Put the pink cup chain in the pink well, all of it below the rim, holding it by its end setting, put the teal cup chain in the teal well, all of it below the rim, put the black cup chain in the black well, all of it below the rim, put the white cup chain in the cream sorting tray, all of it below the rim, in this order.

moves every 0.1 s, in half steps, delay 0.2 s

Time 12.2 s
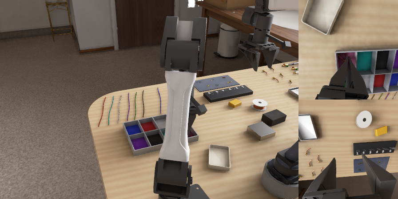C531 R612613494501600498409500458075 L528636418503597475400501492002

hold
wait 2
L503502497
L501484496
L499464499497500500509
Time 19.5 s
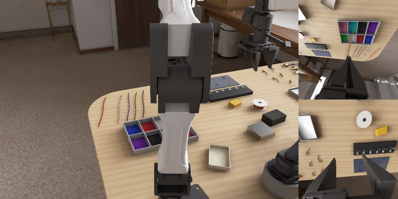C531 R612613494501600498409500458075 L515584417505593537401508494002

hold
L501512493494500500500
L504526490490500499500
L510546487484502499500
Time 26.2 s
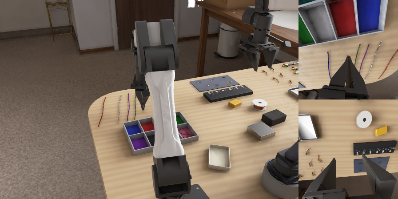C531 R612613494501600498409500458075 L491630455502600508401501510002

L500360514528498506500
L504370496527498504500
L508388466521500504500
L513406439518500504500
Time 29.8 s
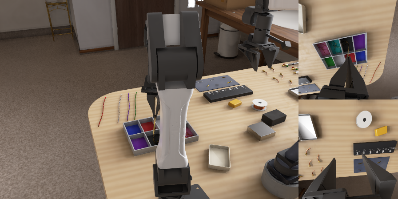C531 R612613494501600498409500458075 L502616415500600499400500510002

L513566473477500500500
L518562470477500500500
L517554477480502500500
L511540483486502500500
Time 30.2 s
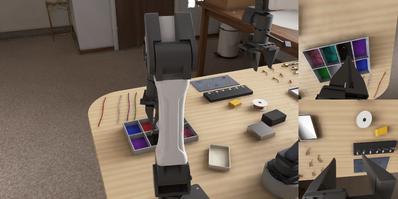C531 R612613494501600497409500458075 L502628413499599486400501510002

L504528487492500500500
hold
L503510494
hold
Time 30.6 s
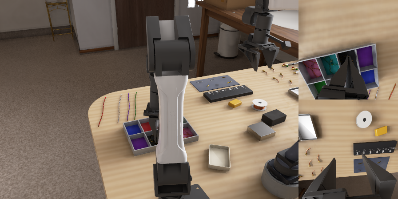C531 R612613494501600498409500458075 L504635410500597477401502510002

hold
L500506497497500500508
hold
hold
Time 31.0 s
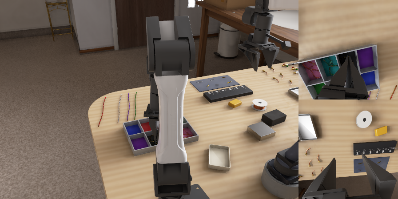C531 R612613494501600498409500458075 L504636410500597476401502510002

L501504499499500501500
L501500499
L501482499
L499460501499500501508
L487448516504498501500
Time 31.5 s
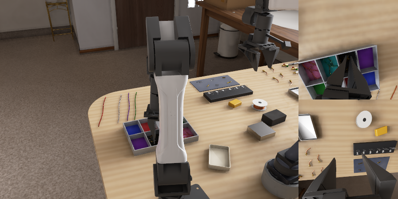C531 R612613494501600498409500458075 L504636409500597476401502510010

L472446531511496500500
L445456558517492500500
L419466581520490500500
L405484592520488500500
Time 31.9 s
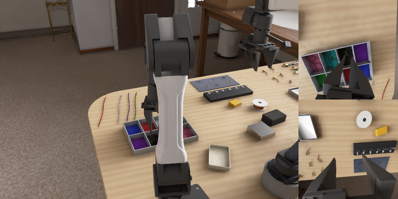C531 R612613494501600498409500458075 L501628413500597478400502508018

L402500589516488499500
L408516581514490497500
L415528574514490497500
L432536559513492499500
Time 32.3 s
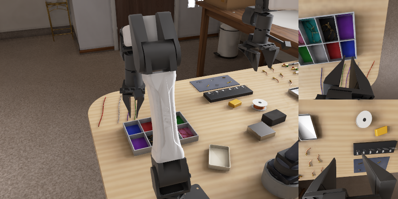C531 R612613494501600497409500458075 L483625430501600492400501500018

L451540547510494499500
L469538528507496499500
L484532516
L493520507503498500500
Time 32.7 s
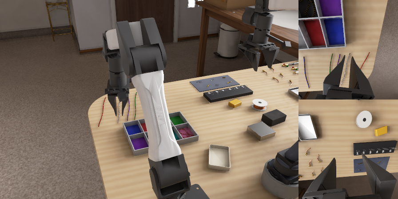C531 R612613494501600497409500458075 L471631440502600499400502496018

L499514501
hold
hold
L499524496497510497500
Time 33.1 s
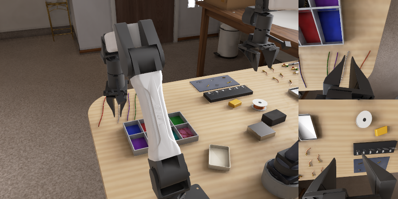C531 R612613494501600498409500458075 L469633442501600502400501495018

L497536494497522497500
L496542493497522497500
L497538494499516499500
L501534499499510499500
L501530496499504499488
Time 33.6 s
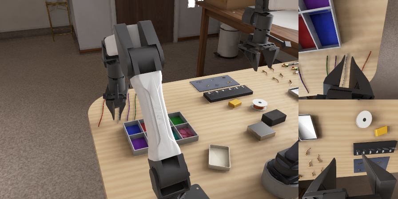C531 R612613494501600498409500458075 L469637442502600501400501505018

L501522496
L499524499499502499500
L494524500497502500497
hold
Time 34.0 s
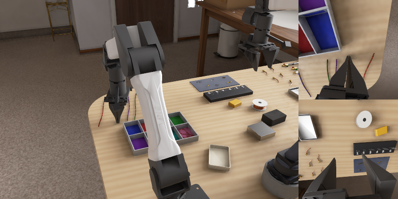C531 R612613494501600498409500458075 L469639441503600501400502509003

L492524500499502501506
hold
hold
hold
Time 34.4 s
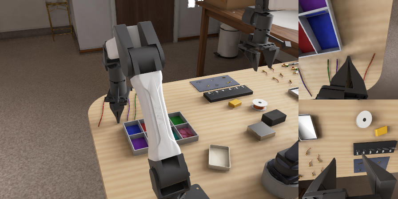C531 R612613494501600498409500458075 L470639442503600502400503509002

L492512503500502503500
L490496510501502504500
L490466521508500506500
L489430534513500507500
L492398540518500510500
L497374540523500511500
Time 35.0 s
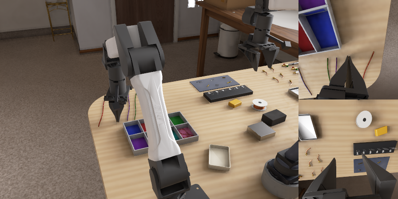C531 R612613494501600498409500458075 L469637443502600503400502510002

L499358535525500511500
L496354533527500510500
L497358523527500510500
L506368506525498508500
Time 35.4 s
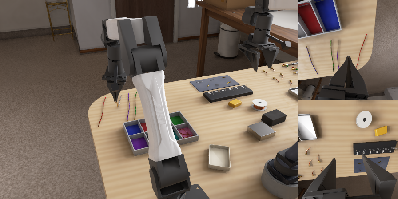C531 R612613494501600498409500458075 L468618450497599515401496509002

L517384477521498507500
L528402452517500506500
L544432439
L559464435504500499500
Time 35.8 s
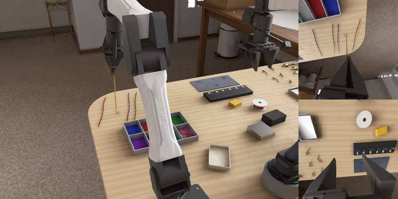C531 R612613494501600497409500458075 L468594452491595530401489507002

L575488436500500494500
L585496435499500493500
L593496432500502492500
L600496428503502492500
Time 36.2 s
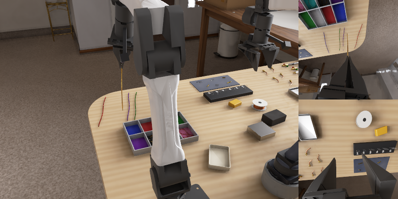C531 R612613494501600498409500458075 L479586441492593535401488507002

L606494425503502489500
L606494428501502487500
L605496429500502486500
L603502428497502486500
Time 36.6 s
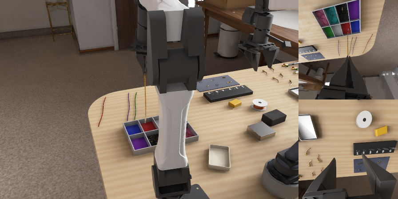C531 R612613494501600498409500458075 L498585427498594535401495509002

L607502426494502483500
L607502426493502482500
L606500425490502482500
L602502424487502482500
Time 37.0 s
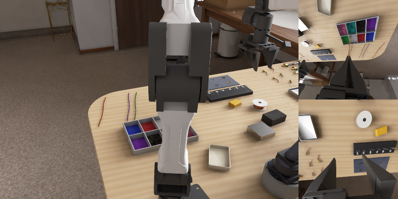C531 R612613494501600498409500458075 L519584415508593535401505511002

L591502429487502484500
L578504436489502486500
L561502448490502490500
L547500459492502492500
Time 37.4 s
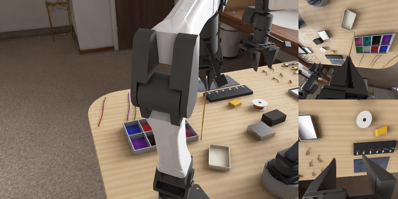C531 R612613494501600498409500458075 L539584402520593529402517512002

L531498472494502494500
L520500480496502496500
L511500489
hold
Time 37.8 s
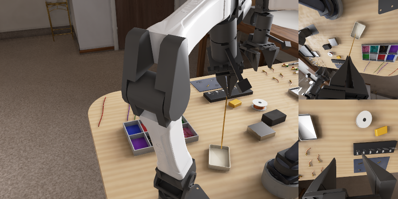C531 R612613494501600498409500458075 L549584395526593524404523512002

hold
hold
hold
hold
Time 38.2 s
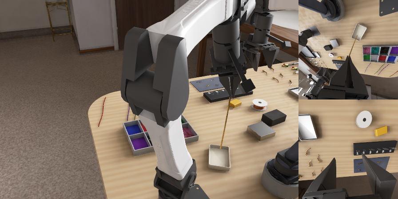C531 R612613494501600498409500458075 L550584394527593524404524513002

hold
hold
hold
hold
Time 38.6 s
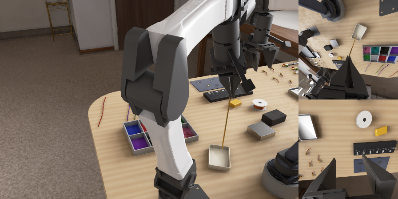C531 R612613494501600498409500458075 L550584394527593524404524513002

hold
L501502496497500500500
L503514497494500500500
L503528497492500503500
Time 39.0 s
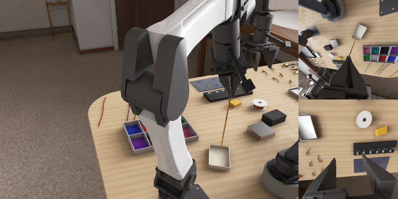C531 R612613494501600498409500458075 L550584394527593524404524513002

L496546493486502506500
L490556487483502508500
L494562477480502508500
L503562475479502507500
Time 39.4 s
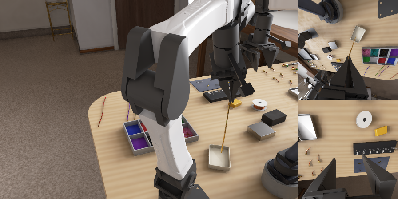C531 R612613494501600498409500458075 L550589393525595519403523512002

L510562487480502508500
L516564504482504510500
L507564524482502510500
L496566538483502511500
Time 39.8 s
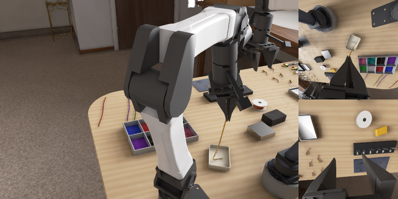C531 R612613494501600498409500458075 L549600389519598507402518511002

L494564540483502511500
L503564531482502510500
L513566513480502508500
L518566496480502508500
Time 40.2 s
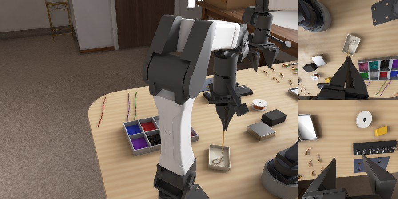C531 R612613494501600498409500458075 L550612396511599496401512510002

L503568477480500508500
L484568465482500510500
L476562462482500510500
L483550469484502507500
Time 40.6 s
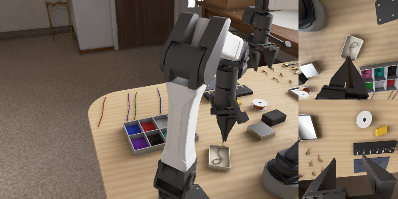C531 R612613494501600498409500458075 L551624397505599484401507510002

L492538477487502504500
L499526484492500503500
hold
hold
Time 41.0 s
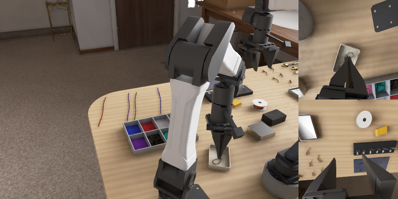C531 R612613494501600498409500458075 L548634391500597475401502510002

hold
L500506494497500500508
hold
L503504494
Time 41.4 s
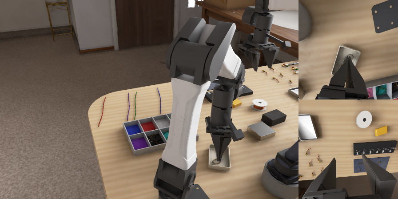C531 R612613494501600498409500458075 L548635390499596474400502510002

hold
L501494496
L504476496
L506454497503500500540
L507438501514500497540
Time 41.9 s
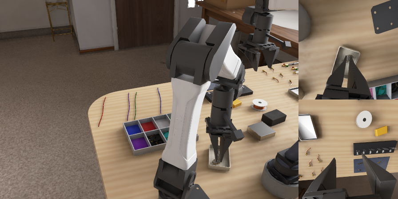C531 R612613494501600498409500458075 L547635390498596472400501510010

L506418503525500494540
L507398501534500494528
L506398500533500496500
L501420499525500497500
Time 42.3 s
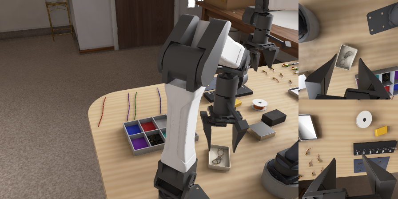C531 R612613494501600498409500458075 L548623389500598482401502510074

L496452499516498499500
hold
L500488500
hold
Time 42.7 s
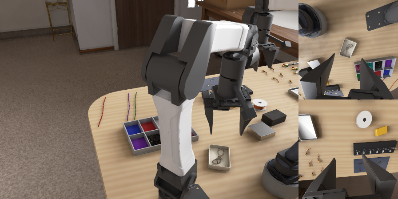C531 R612613494501600498409500458075 L549610389502600497401502510075

hold
hold
hold
hold
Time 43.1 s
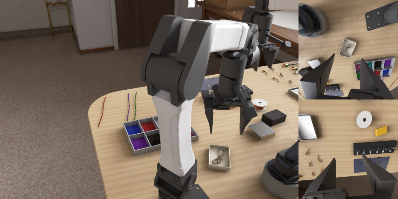C531 R612613494501600498409500458075 L549609389502600497401502510075

hold
hold
hold
hold
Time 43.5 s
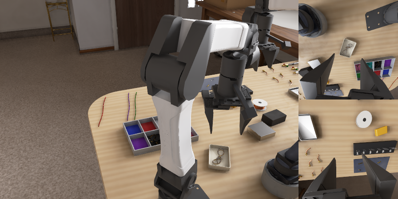C531 R612613494501600498409500458075 L549609389502600497401502510075

hold
hold
hold
hold
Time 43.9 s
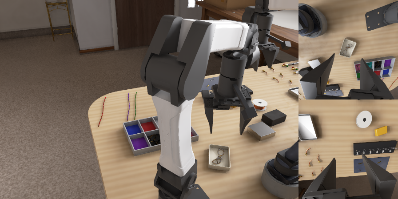C531 R612613494501600498409500458075 L549609389502600497401502510075

done
